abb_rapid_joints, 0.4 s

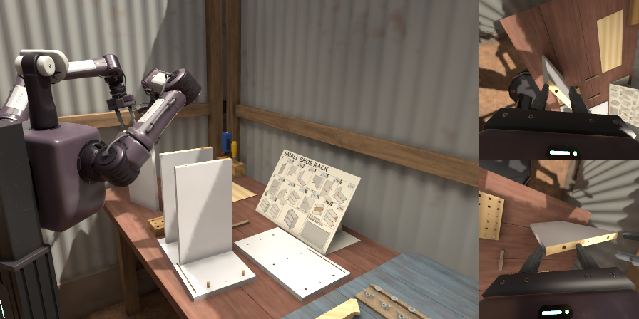R joints 134 21 -117 86 -53 44 2, 542 1 337, 9 39 -92, 20 89 40, 66. L joints 138 16 -132 66 -74 59 -14, 586 140 373, 5 -22 -97, 51 -83 22, 40. Torso joints 630. Base. Camera -668 -874 711, 89 34 -31, 36 -93 1
T_ROB_R: MoveAbsJ [133.8,21.0,-116.6,86.4,-53.2,44.1,2.2], vmax, fine, tool0;
T_ROB_R: g_MoveTo 66.1;
T_ROB_L: MoveAbsJ [138.2,15.8,-132.0,65.6,-74.2,59.0,-13.5], vmax, fine, tool0;
T_ROB_L: g_MoveTo 40.2;
Set_torso [630.1];
Set_base [0.0,0.0,0.0];

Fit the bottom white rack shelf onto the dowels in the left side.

T_ROB_R: MoveAbsJ [133.9,20.6,-117.0,86.3,-53.6,44.3,2.0], vmax, fine, tool0;
T_ROB_R: g_MoveTo 65.3;
T_ROB_L: MoveAbsJ [141.1,7.5,-139.2,65.3,-74.3,62.1,14.2], vmax, fine, tool0;
Set_torso [628.9];
